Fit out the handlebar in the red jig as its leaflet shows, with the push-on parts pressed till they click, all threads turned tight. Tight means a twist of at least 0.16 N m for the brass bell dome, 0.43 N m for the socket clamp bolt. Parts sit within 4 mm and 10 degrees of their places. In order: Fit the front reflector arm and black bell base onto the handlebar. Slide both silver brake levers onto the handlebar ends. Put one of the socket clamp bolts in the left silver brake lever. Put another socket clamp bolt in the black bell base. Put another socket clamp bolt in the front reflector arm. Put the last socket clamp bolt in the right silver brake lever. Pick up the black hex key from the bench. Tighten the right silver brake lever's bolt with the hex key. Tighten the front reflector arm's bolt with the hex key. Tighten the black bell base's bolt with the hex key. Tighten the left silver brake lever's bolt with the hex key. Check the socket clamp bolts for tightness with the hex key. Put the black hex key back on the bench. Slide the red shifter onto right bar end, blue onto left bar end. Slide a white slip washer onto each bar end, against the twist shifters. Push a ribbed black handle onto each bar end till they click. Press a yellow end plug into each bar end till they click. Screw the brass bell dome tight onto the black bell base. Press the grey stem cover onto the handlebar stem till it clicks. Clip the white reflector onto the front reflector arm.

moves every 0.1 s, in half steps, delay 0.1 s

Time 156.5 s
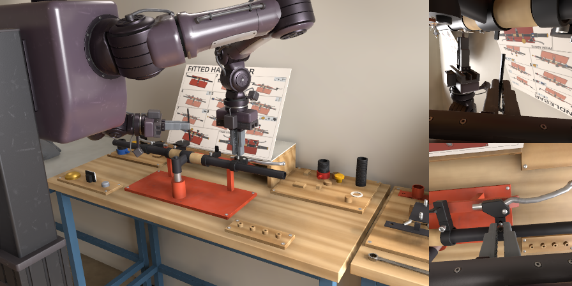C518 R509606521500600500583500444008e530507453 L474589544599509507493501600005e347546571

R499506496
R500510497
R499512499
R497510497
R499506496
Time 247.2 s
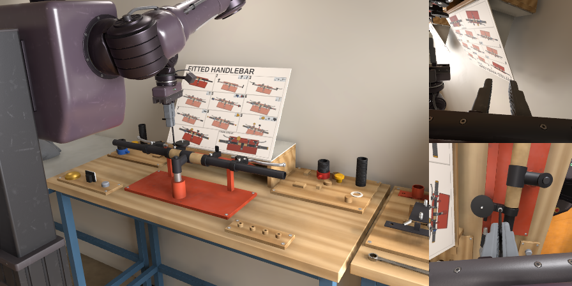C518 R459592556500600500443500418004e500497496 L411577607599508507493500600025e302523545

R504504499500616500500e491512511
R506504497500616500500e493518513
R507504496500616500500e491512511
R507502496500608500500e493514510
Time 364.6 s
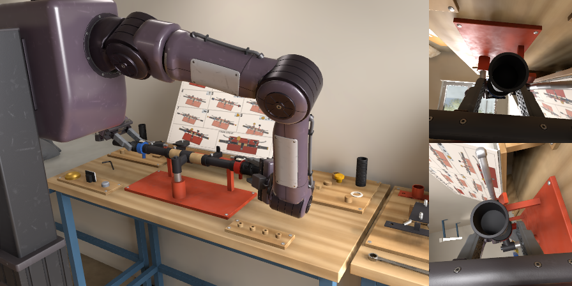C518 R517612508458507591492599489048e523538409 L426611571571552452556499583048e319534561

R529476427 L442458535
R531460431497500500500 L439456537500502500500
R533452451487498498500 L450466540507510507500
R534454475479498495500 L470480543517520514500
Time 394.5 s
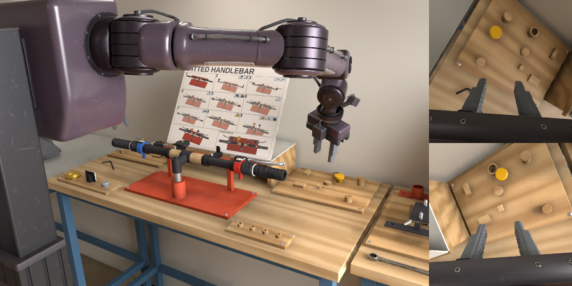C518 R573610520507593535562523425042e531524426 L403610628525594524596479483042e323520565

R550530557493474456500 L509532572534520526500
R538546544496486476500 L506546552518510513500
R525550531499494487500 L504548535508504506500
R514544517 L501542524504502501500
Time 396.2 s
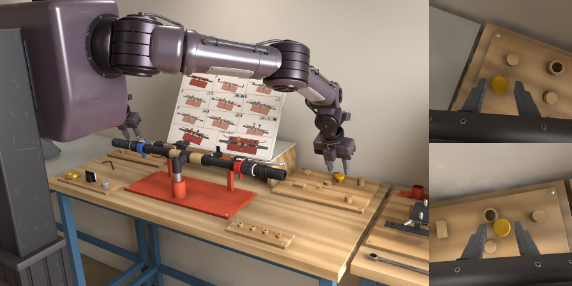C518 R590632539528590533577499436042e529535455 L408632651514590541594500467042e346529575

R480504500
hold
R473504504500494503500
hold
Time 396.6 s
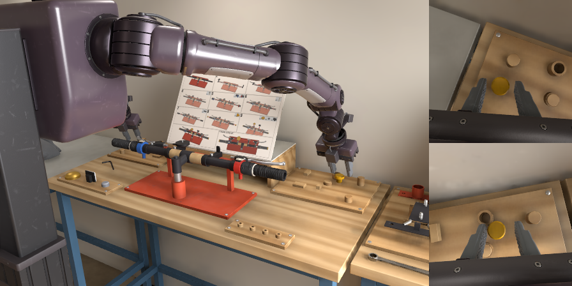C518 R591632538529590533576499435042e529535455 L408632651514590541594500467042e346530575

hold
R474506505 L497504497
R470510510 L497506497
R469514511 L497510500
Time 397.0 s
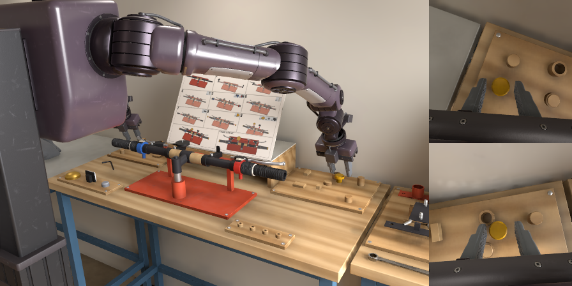C518 R590633539528590533577499436042e529536456 L408633651514590541594500467042e347530575

R472516508500496503500 L496510501
L496506499
hold
hold
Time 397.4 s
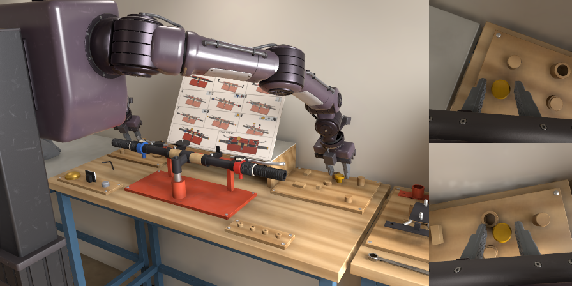C518 R590635540528590533577499436042e528537458 L408634652514590541594500467042e348531575

R469504502500494503460 L496500496500500500460
R469504505500494503460 L496500496500500500460
R469504505500494503460 L496500496500500500460
L496500496
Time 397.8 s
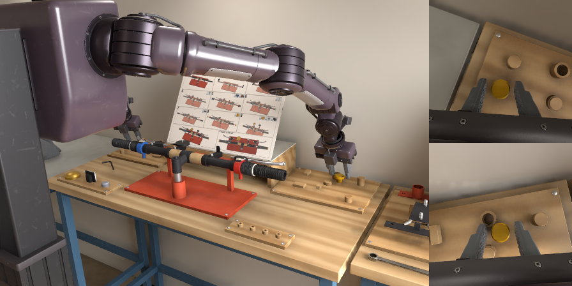C518 R590634540529590533577499436042e528537458 L408634652515590541594500467042e348531575

R469504502500494503462 L496500496500500500470
hold
hold
R469504505
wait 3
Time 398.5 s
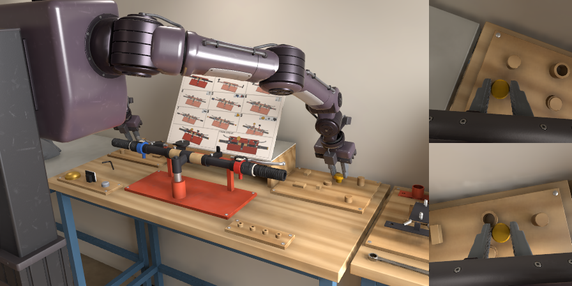C518 R590634540528590533577499436029e528537458 L408634652515590541594500467028e348531575

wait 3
R467506504
R466506505
R463506508 L499500496
R463506508
R463506508501494504500
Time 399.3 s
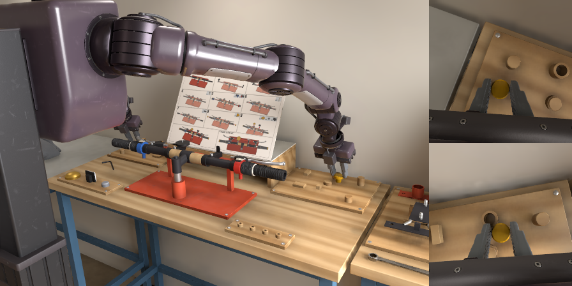C518 R589634540529590533577499436029e528537458 L408634652515590541594500467028e348531575

hold
hold
R467496507e478508558 L496492496
R470482507 L496478496
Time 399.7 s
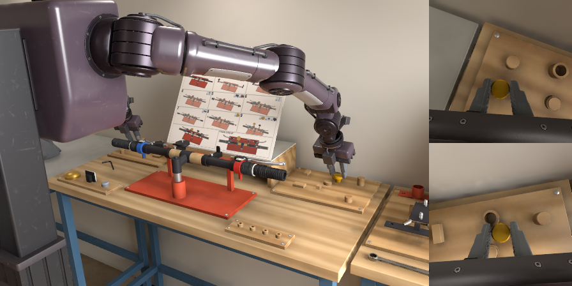C518 R588634540528590533577499436029e528536457 L409634652515590541594500467028e348531575

R479456504501496501500 L494456497
R480440497500498503500 L494440494
R475432488498504510500 L492430486493494498500
R462438478497510523500 L490434473482488496500
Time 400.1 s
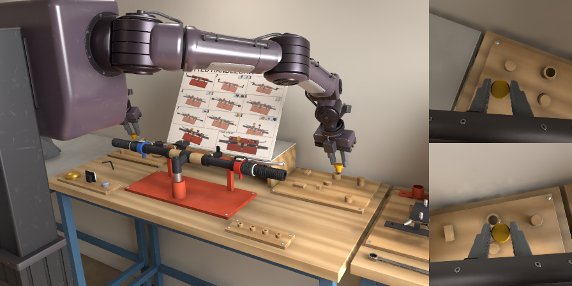C518 R589621539527591533575501434028e530529453 L408621651515590540595498469028e344525574

R441464460494520542500 L485458450463478488500
R421492445491530559500 L481486429446466482500
R412504438488536568500 L481500418438460479500
R406506432488536571500 L481502415435460479500
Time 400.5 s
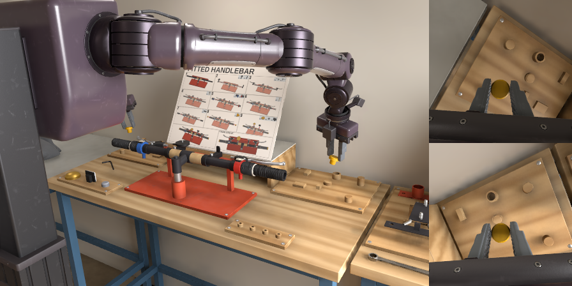C518 R582616529504597526556519420028e531527451 L406615641519597516598483489028e342523574

R413504428489536566500e473512593 L481500418438464479500
R417500438491532559500e473502590 L485498422445466481500
R430492448492532552500e476502579 L488500425449470482500
R441490437491540554500e481514558 L488500419445468481500e548514515
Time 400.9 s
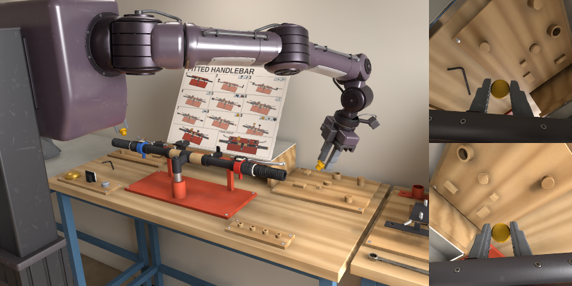C518 R569615516463590524516531406028e530525458 L402614625535591479591472530028e340527573

R436490423488548565500e484532541 L490494407434462478500e542508512
R435488416488552573500 L488488402428456475500e524518507
R437486419489552575500e502538482 L487486406428454475500e508530500
R437490424489546566500e506528452 L486494411434460478500
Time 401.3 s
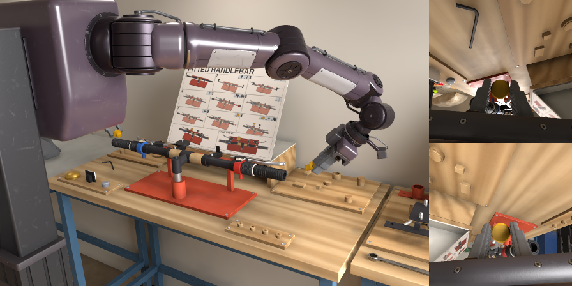C518 R558612502433565537467519408028e530528455 L400612607560565453571484568028e333528570

R436496434492538555500e505530451 L490502412446468482500
R441504451494528540500e499534467 L495510424463478488500
R449512468497516523500 L501514438480488491500
R458514483498506510500 L503514455490494496500
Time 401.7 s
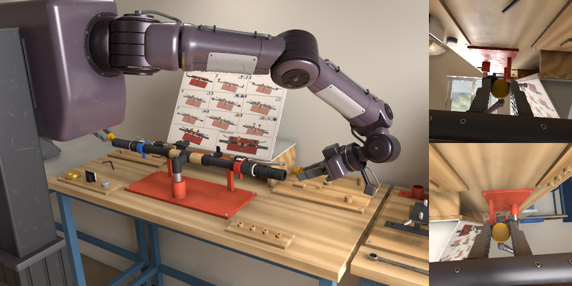C518 R547613491425544550445501417028e531531439 L398612593573545449557499582028e322535563

R469512491 L503512472
R480506494 L502508482
R487502496
hold
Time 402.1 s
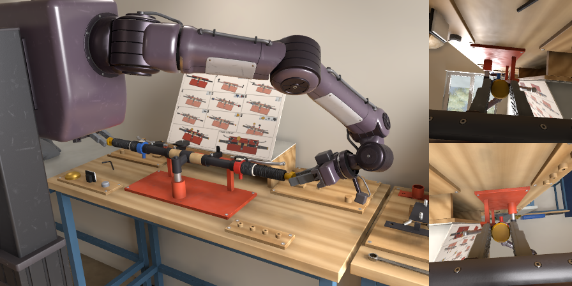C518 R543614491425544550445500417028e531532437 L399614590574544449556501583028e320536561

hold
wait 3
R496500496
R500500494
hold
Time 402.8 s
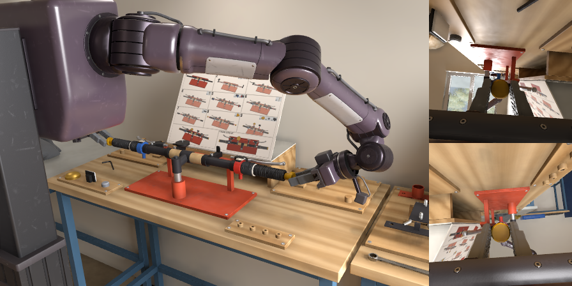C518 R544614490425544550445500417028e531532437 L399614590574544449556501583028e320536561

hold
hold
L502500490
R490500498 L503500489
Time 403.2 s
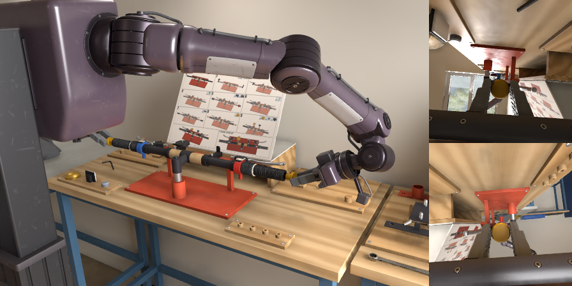C518 R544614490425544550445500417028e531532437 L399614590574544449557500582028e319536561

R489500500 L507502487
R487500501 L509502486
R484500501 L507500487
R483500503 L506500489
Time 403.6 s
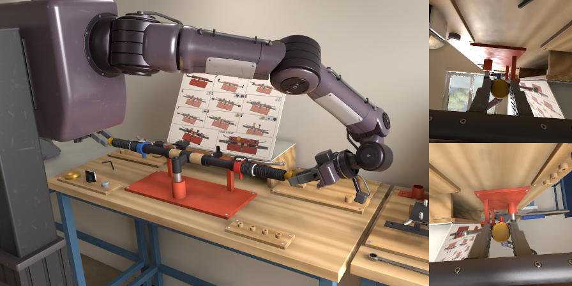C518 R543614491425544550445500417028e531532436 L400614588574544449557501583028e319536560

Re497510525
R489500500
hold
hold
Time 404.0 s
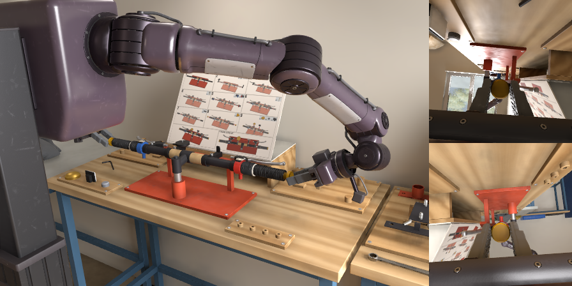C518 R542614491425544550445500417028e531532434 L401614588574544449556501583028e319536560

R489502500 L504500490
R484500501 L507500490
R482500504 L511500486
R479502507 L516500485501500499500
R476502507 L514500486
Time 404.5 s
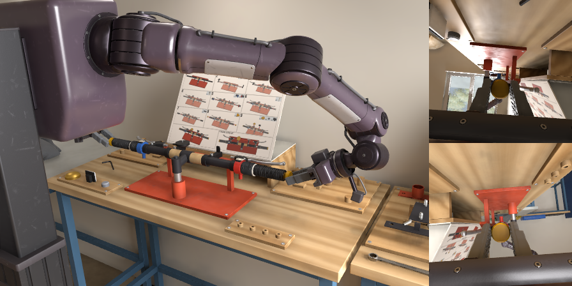C518 R541614492425544550445500417028e531532433 L402614587574544449556501583028e318536560

R474502508e500512523 L517500483
R474502508e500508523 L519502482
R476502507e501510530 L517502483
Re501512535
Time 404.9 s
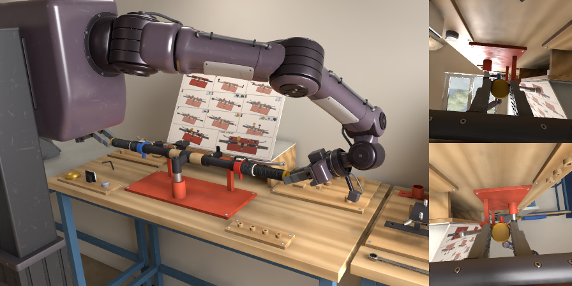C518 R540614493426544550444500417029e531532430 L403614587574545450556500583028e318536559

L514500486
hold
hold
R482500504 L510500487
R486500503 L507500490
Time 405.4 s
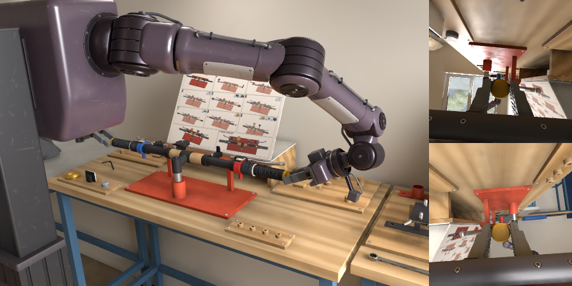C518 R540614493426545550444500417028e531532429 L403614587574545450556500583028e318536559

R489500500 L506500492
R490500498501500501512 L503500492500500497512
hold
L502500493499500499500
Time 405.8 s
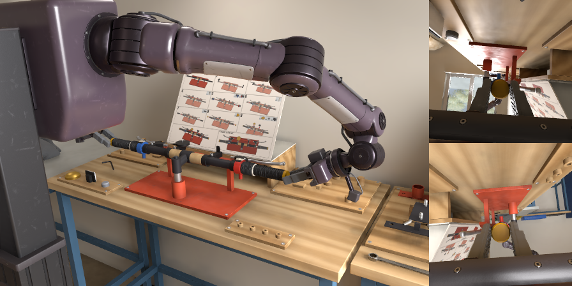C518 R540614493426544550444500417028e531532430 L403614587574545450556500583028e318536559

hold
hold
L499502493
hold
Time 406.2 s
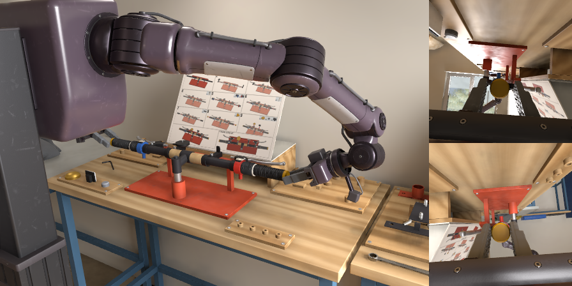C518 R540614493425544550444500417028e531532430 L403614586574544449556500583040e318536560

hold
R492502497
hold
hold
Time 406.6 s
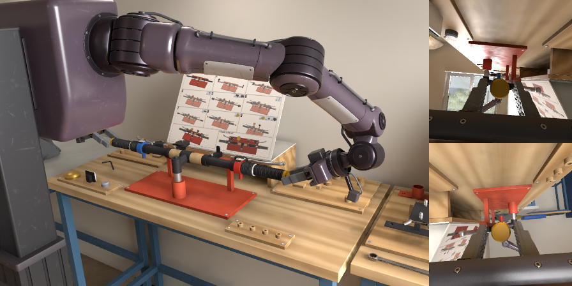C518 R540614493425544550444500417040e531532430 L403614586574544449556500583040e318536560

hold
R499496493 L490498498
R510490485 L482492504
R527480476499498496500 L464482512501500501500
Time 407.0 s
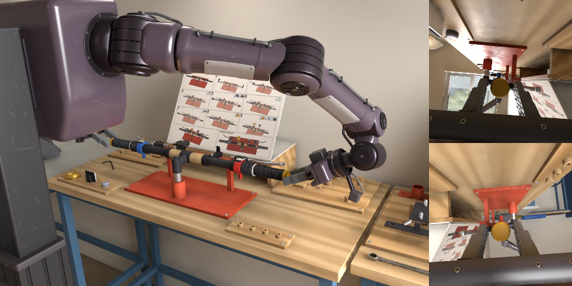C518 R541613492425544550444500417040e531531431 L402613587574544449556500583040e318536560

R540472469494496489530 L449478516507502507500
R543468472486488472500 L441482505521506524500
R536470476478480454500 L434490486533512543500
R529472478475478452500 L431494475540514553500
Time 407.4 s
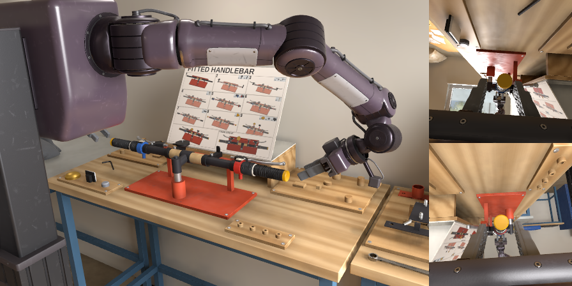C518 R551607487432563538453502412056e532519432 L389609590562564454560499580040e312527556

R523478480477480456500 L432496471545516554500
R517484486482484464500 L435502471547518554500
R513488490485488473500 L438510474546520553528
R509492492490492481500 L444524474546524547500
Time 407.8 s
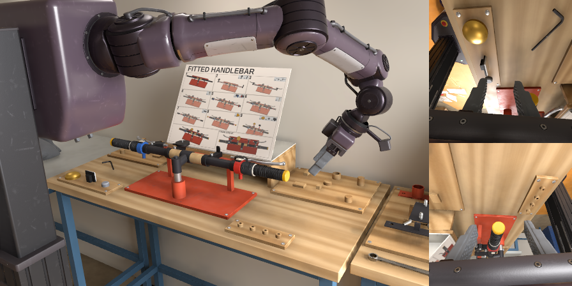C518 R556603484449583520465501406070e531512428 L375609584525594477571499570040e304521548

R503494494494496489500 L452538474543526542500
L462554473532520530500
R496498493499500499500 L472562477518512516500
R494500494 L482558484508506506500
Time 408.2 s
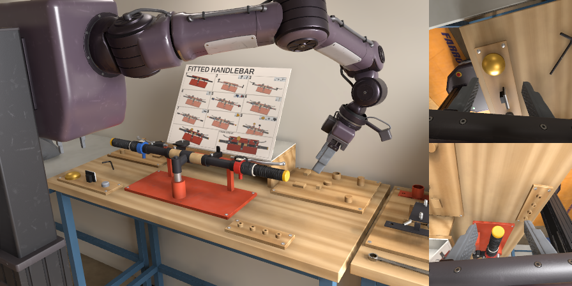C518 R557602484453586517467500406070e531511427 L368618579501600498580500559068e303520546

L487548490
L490532493
L493518493
L496510496
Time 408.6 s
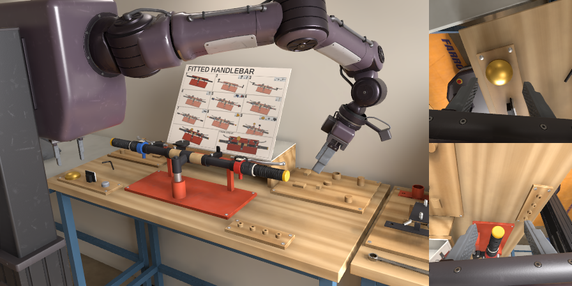C518 R557602484453586517467500406070e531511428 L366626577500600500581500558068e303521547

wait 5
L496502499
hold
hold
L496510499
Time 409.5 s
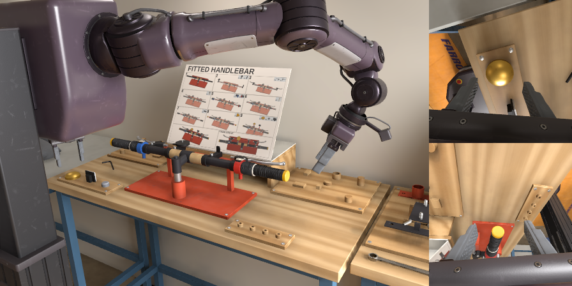C518 R557602484453586517467500406070e531511427 L366627577500600500581500558068e303521547

L496520499
L494534497
L494544497
L496544499
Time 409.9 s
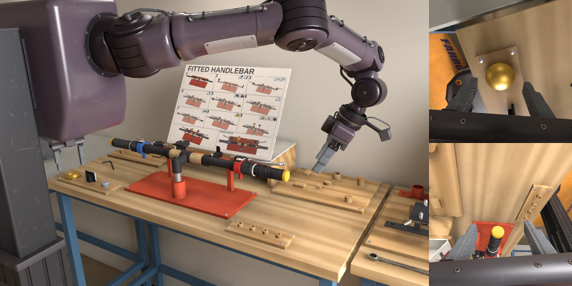C518 R557602484453586517467500406070e531511427 L366633577500600500581500558068e305523549

L496538499
L496528499
L496518499
hold
